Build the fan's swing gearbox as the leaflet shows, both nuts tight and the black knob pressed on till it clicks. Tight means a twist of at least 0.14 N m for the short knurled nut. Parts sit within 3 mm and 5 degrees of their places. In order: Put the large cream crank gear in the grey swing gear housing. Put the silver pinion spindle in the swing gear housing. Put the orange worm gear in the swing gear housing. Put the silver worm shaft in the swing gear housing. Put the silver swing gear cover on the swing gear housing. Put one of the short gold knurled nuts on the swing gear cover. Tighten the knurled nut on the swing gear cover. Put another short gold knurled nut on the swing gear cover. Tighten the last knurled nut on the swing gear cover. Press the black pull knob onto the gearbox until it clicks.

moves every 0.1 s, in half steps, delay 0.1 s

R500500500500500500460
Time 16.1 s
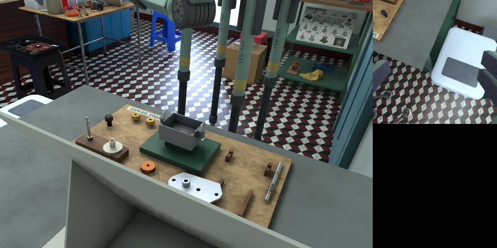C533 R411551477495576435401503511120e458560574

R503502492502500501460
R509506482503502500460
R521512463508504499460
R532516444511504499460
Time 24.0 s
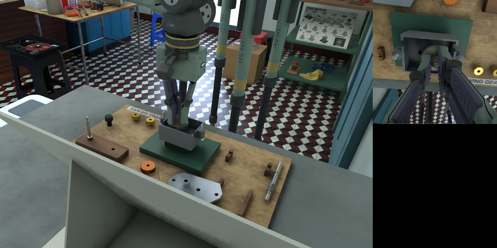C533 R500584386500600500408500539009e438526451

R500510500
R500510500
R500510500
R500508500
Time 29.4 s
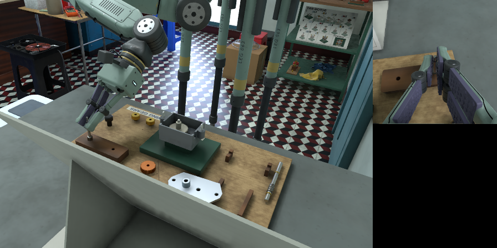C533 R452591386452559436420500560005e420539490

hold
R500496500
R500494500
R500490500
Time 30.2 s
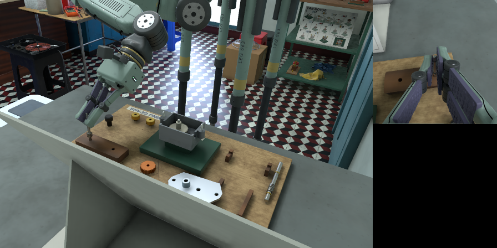C533 R452588386452559436420500560005e420538490

R521482499e506482482
R544476496500502500500e509478459
R565466495e515476438
R582458496e526468421
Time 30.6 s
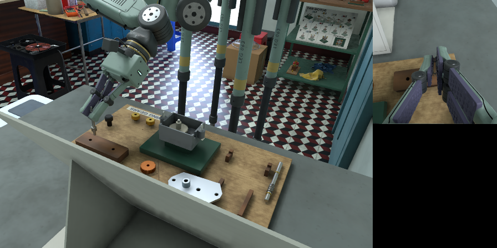C533 R457584386452559436420500560005e421535487

R591452495500502500500
R597448493500502500500
R597452493
R599458494500502500500
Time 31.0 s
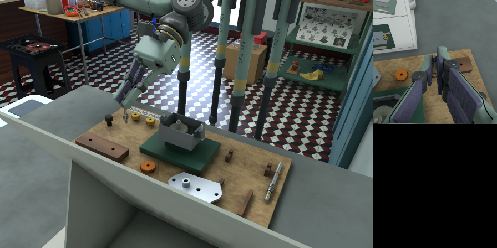C533 R475574385451559436421500561005e427528469

R598468496500504500500
R596486494
R587506492500502500500
R565526495
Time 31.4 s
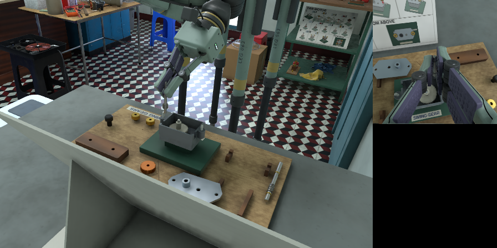C533 R496568384450559437422500563005e441521449

R544538499
R521538499
R508530499501500498500
R502516501
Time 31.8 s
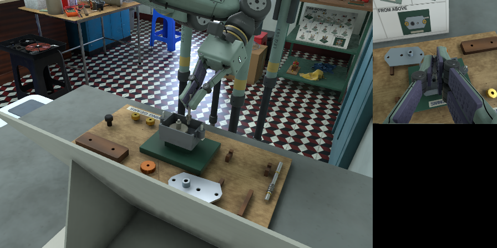C533 R506574384449559437422500563005e450523438

R500506500
hold
hold
hold
R500504500
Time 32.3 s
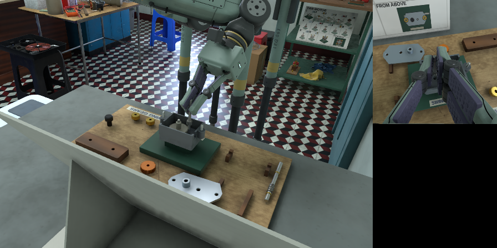C533 R507576384449560438423500563005e450524437

R502508501497500500500
R502510501
R500510500
R498510499
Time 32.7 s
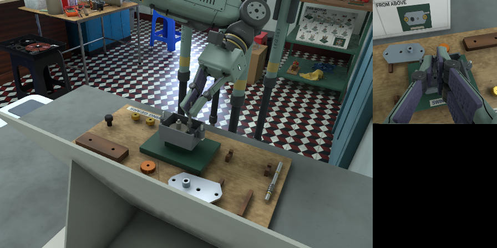C533 R507578384449559437423501563005e450524437

R500510500
R500510500
R500510500
R500510500
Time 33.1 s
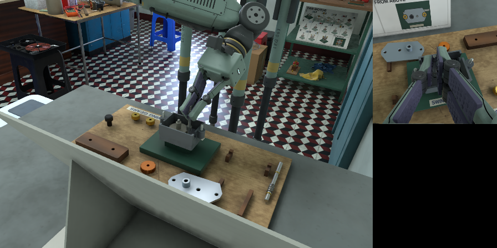C533 R507580384449559437423501563005e450525436

R500512500
R500512500
R500510500
hold
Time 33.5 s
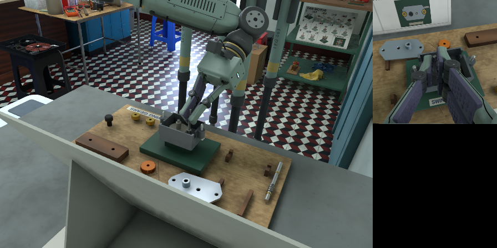C533 R507582384449559437423501563005e451527436

R500502500
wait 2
R500500500500500500510
R500500500501500498507
hold
